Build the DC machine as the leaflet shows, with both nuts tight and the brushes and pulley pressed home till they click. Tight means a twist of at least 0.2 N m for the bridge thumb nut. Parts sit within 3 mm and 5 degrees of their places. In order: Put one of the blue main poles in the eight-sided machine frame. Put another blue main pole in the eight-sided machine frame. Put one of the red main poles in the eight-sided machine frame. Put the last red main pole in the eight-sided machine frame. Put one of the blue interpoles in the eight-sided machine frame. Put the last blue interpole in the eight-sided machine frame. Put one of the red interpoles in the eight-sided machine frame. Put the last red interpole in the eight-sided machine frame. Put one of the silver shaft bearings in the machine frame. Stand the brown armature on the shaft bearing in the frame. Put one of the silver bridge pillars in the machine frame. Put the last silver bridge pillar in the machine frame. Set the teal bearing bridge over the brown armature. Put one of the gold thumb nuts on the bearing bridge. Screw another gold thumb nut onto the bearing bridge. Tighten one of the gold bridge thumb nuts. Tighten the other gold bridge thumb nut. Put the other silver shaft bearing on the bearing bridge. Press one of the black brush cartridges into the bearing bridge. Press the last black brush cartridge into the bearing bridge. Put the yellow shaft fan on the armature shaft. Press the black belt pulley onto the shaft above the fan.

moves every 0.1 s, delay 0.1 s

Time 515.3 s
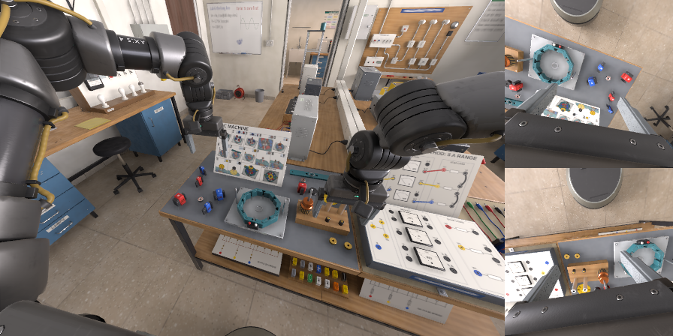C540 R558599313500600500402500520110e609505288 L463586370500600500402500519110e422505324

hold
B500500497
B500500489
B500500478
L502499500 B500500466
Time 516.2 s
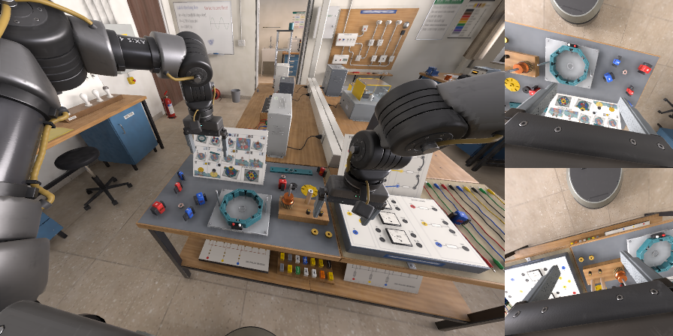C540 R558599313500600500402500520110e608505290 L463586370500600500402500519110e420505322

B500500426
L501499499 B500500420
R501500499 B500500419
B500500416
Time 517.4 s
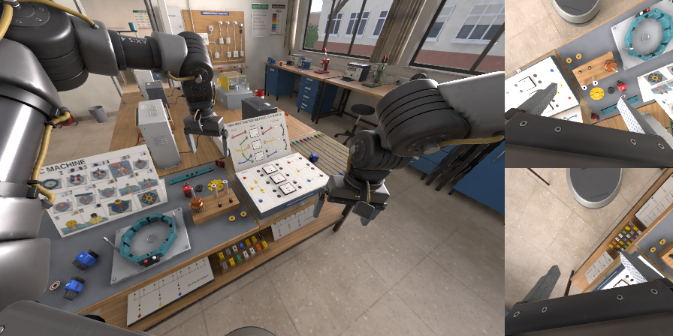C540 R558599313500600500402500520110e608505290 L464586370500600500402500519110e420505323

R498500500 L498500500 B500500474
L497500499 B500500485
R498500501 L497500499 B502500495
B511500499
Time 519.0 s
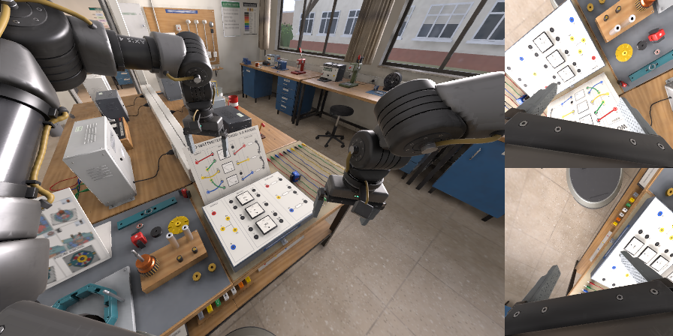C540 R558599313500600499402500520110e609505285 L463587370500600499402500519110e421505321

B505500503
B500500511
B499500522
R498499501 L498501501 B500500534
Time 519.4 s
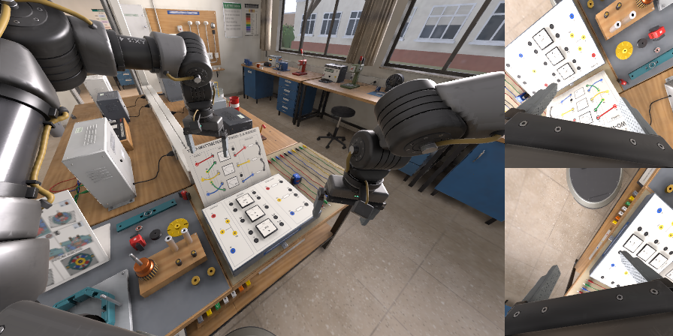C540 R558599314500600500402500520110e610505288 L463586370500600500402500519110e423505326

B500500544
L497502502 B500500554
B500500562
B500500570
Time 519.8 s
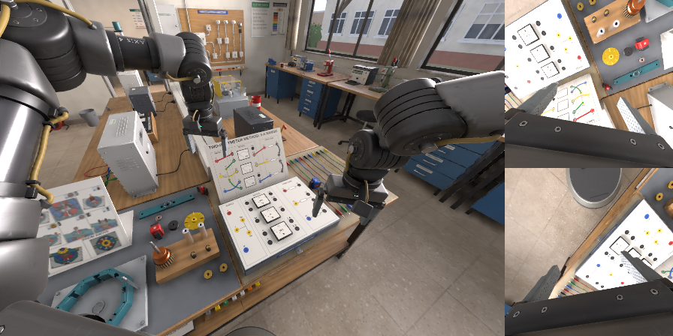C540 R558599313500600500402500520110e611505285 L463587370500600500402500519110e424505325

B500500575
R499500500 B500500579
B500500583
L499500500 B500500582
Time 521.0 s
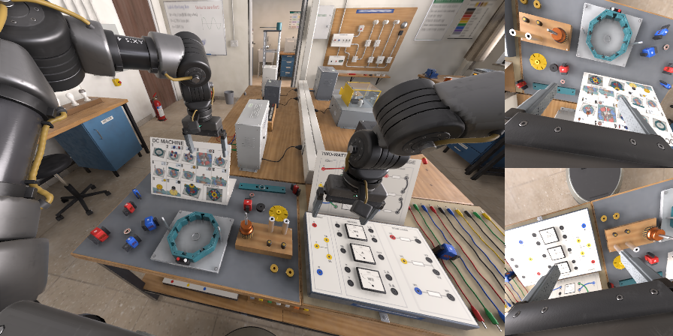C540 R558599314500600500402500520110e610505286 L463586370500600500402500519110e423505325

L502500500 B500500523
L503500500 B500500512
R502500499 L503500500
R502500499 L502499500
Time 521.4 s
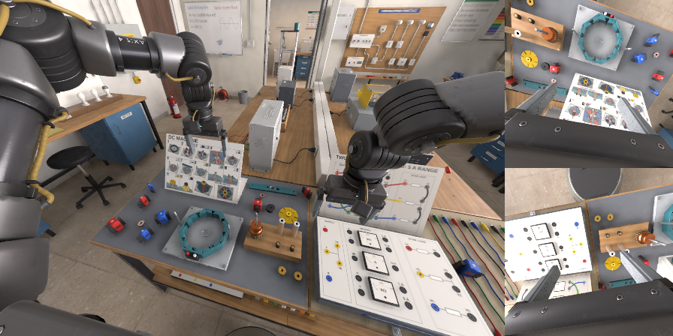C540 R558599314500600500402500520110e610505288 L463587370500600500402500519110e422505324

hold
hold
hold
L494505499500501500460
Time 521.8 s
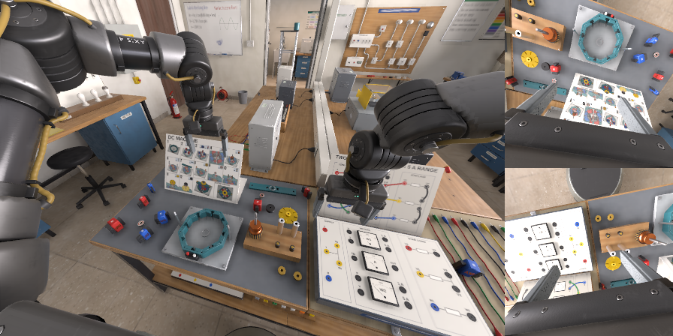C540 R558599313500600500402500520110e609505288 L463586370500600500402500519110e422505324

L488511498500503500460
L478520496500505500460
L469526495500508500460
L462532493500510500469
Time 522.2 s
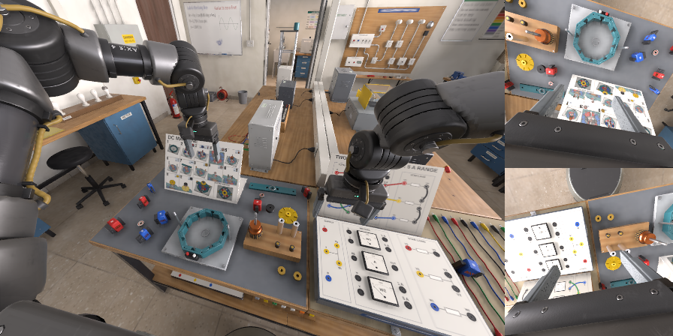C540 R558599313500600500402500520110e609505288 L455593369500600500403500526073e413509324

L461534493500512500500
L461535493500514500500e463524498
L461535493500516500500
L461534493500517500500e466527495
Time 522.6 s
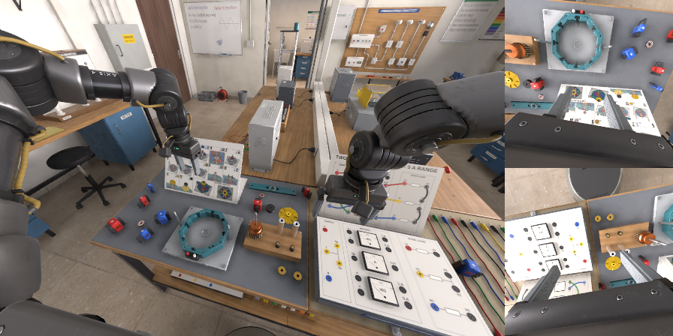C540 R558599313500600500402500520110e610505288 L439608366500600500410500544056e399518323

L460535493500517500500e466528493
L460534493500518500500e468531493
L461534494500518500500e469529491
L461534494500518500500e473526490
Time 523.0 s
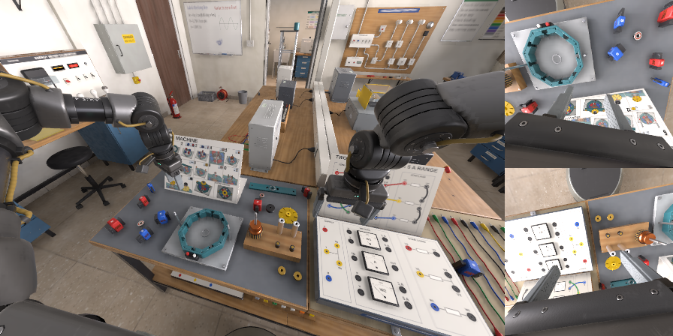C540 R558599313500600500402500520110e610505288 L425620364500600500422500563056e389527321

L461535493500518500500e473529488
L462535493501517500500e476529488
L463536493501516501500e476532487
L469536495501515501500
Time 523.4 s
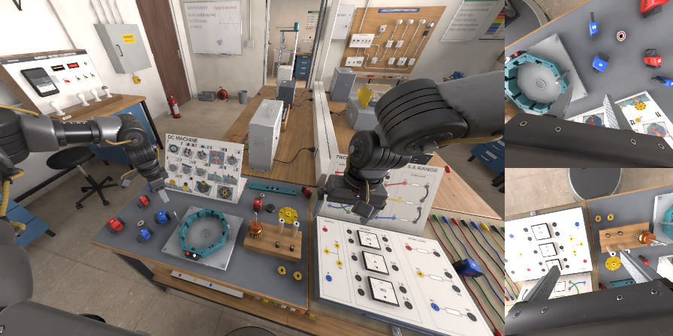C540 R558599313500600500402500520110e609505288 L409635361500600500440500580056e378538317

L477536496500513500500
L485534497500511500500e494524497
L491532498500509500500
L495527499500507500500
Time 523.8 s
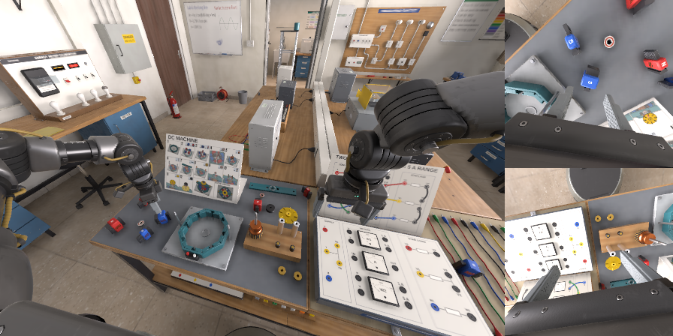C540 R558599313500600500402500520110e609505288 L400649359500600500456500590056e373549314

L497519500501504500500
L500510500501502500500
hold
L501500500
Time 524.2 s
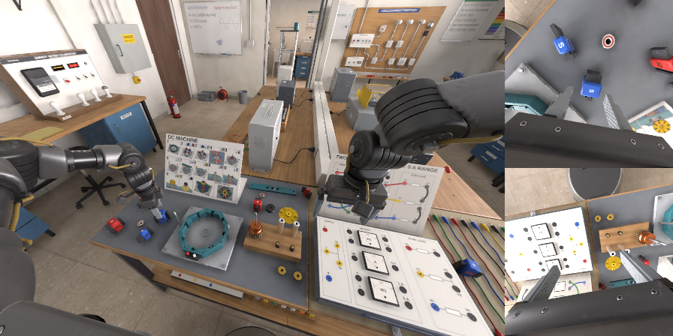C540 R558599313500600500402500520110e610505288 L399656359500600500461500592056e373554314

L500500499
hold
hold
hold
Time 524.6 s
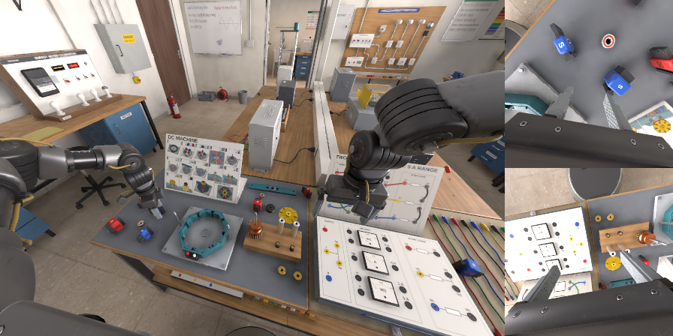C540 R558599313500600500402500520110e609505288 L399656359500600500461500592056e373554314

hold
L495498505500504500500
L489495511500510500500
L481492519500516500500
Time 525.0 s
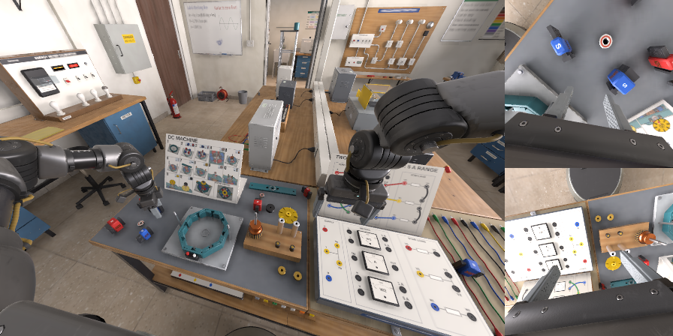C540 R558599313500600500402500520110e609505288 L398656361500600500464500593056e373554315

L476491524500521500500e507499506
L477494524500523501500e509500509
L480499519500523501500e508505508
L487505512500519501500e508509505
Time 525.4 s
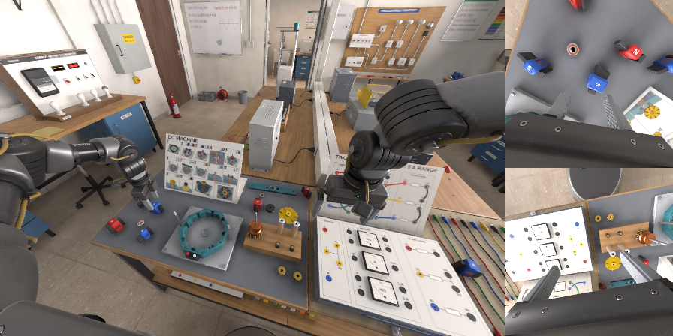C540 R558599313500600500402500520110e610505288 L389654369500600500493500600056e376554317

L493510506500514500500
L498507503
hold
L501500500
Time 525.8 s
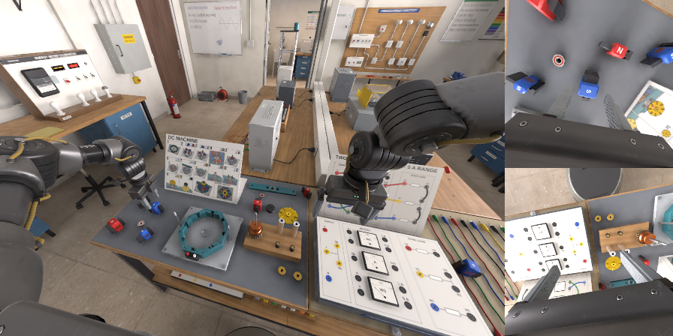C540 R558599313500600500402500520110e610505288 L386656372500600500509500600056e378557319

hold
hold
L500506499
L500512499500501500500
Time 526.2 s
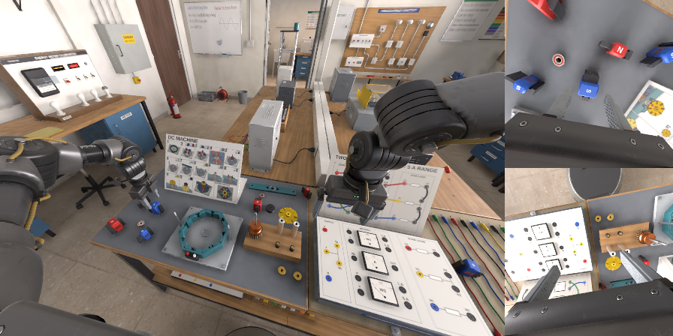C540 R558599313500600500402500520110e609505288 L387657372500600500509500600056e378557319

L500517499
L501517500
L500516500
L500513500
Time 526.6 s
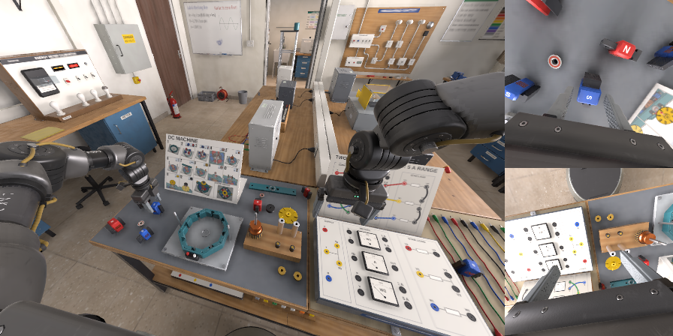C540 R558599313500600500402500520110e609505288 L387663372500600500510500599056e379561320

L500508499
hold
L500500500
L500500500500500500460
L500500500500500500460
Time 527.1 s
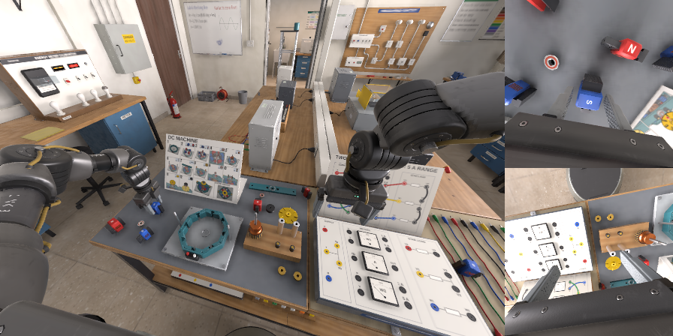C540 R558599313500600500402500520110e609505288 L387666372500600500510500600056e380563320

L500500500500500500460
L500500500500500500460
L500500500500500500490
L500500500500500500490
L500500500500500500490
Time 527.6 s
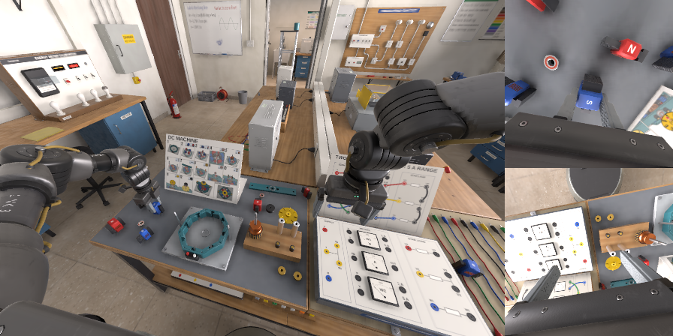C540 R558599313500600500402500520110e609505288 L387666372500600500510500599038e380563320

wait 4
R508503499500507500460 L500492500500502500500
R517506499500514500460 L501483499500505500500
R526510498500519500460 L506469496500511500500
R532512497500521500500 L512460491500517501500
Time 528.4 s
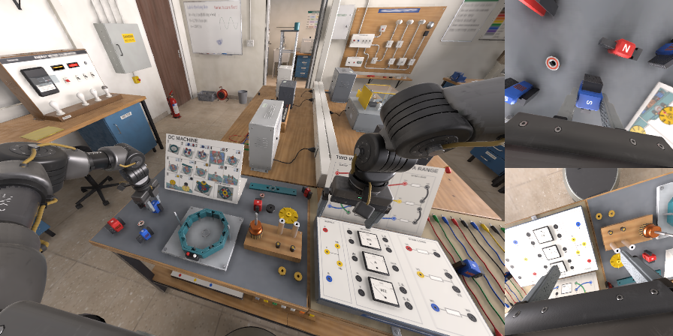C540 R563601313500600500405500532103e613506287 L387662371500600500515500599038e380561319

R535513497500523500460 L520457486500523500500
R535512497501525500500 L527460480500527500500
R533512497501527500500 L530464478500529500500e491476490
R533513498500529500500 L530465477500532500500e495474492
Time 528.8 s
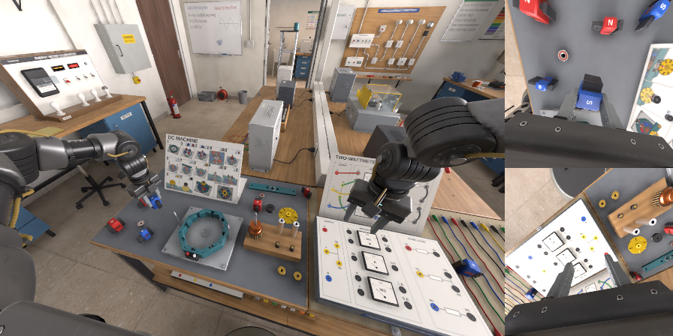C540 R576606312500600500421500561056e623512283 L395647365499600500547500588038e374551316

R533513498500531500500e521512485 L531465477499535499500
R534513498500533500500e520511485 L531465476499537500500
R534512497500535500500 L534467476500538500500
R533513497500535500500 L535473474500539500500
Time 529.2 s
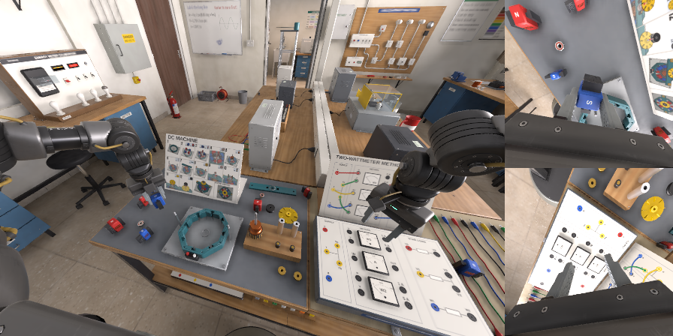C540 R591612312499600500462500592056e634518275 L409631355499600500587500550038e373539312

R534513498501537500500 L538482472499540500500
R534513498501538499500 L540490471499540500500
R534513498500539499500 L540497470499540500500
R533513498500539500500e514510484 L538503471499539500500
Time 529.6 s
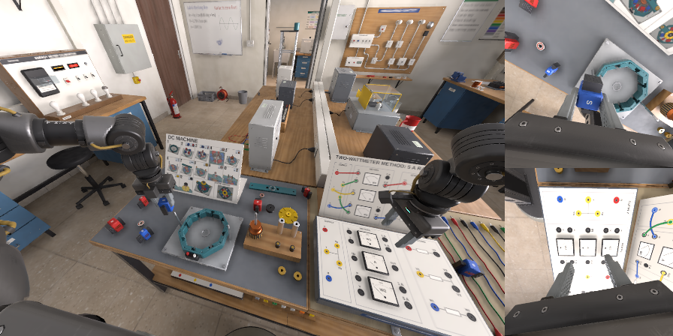C540 R603617311500600500508500600056e640524269 L423627345499600500600501503038e375536314

R533512498500541500500e513511484 L533512475499538499500
R533512498500542500500e513513484 L527520480500537499500e518506516
R533513498500541500500e513515485 L517526486500534499500e514512513
R533513498500542499500e511513486 L511530491500532500500e512516513
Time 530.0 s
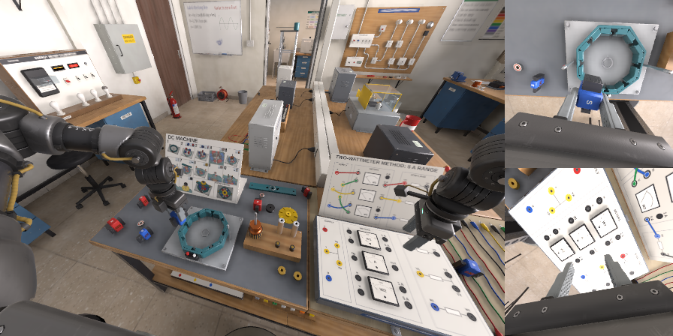C540 R619623310499600500567500574056e647530262 L436634335499600500584501446038e384538321

R533513498500542499500e510513487 L505532496500529500500e509520510
R533512498501542500500e509513487 L503531498500527500500e505524507
R533512498501543500500 L501525499500523500500e501525504
R533513497500543500500 L500519499500518500500
